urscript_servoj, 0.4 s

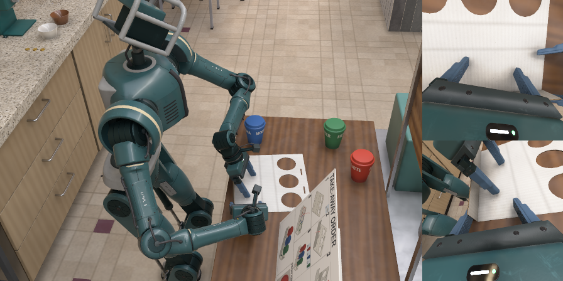R joints 21 41 -39 93 -78 75 -81, 365 -116 23, -23 81 -54, 97 23 -6, 86. L joints 56 17 -95 112 -150 90 93, 364 -6 16, 41 -3 -91, -7 -100 0, 99. Torso joints 416. Base. Camera 521 -1232 1250, -17 75 -64, 98 18 -6
servoj([0.3644, 0.7208, -0.6808, 1.6245, -1.3607, 1.3171, -1.4161]) # right
rq_move(55) # right
servoj([0.9785, 0.2935, -1.6557, 1.9571, -2.6137, 1.5788, 1.6199]) # left
rq_move(26) # left
set_torso([0.416])
set_base([0.000, 0.000, 0.0000])

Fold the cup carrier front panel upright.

servoj([0.3555, 0.7069, -0.6861, 1.5826, -1.3656, 1.3078, -1.4515]) # right
rq_move(58) # right
servoj([0.9841, 0.3007, -1.6350, 1.9534, -2.5648, 1.5700, 1.6015]) # left
set_torso([0.415])
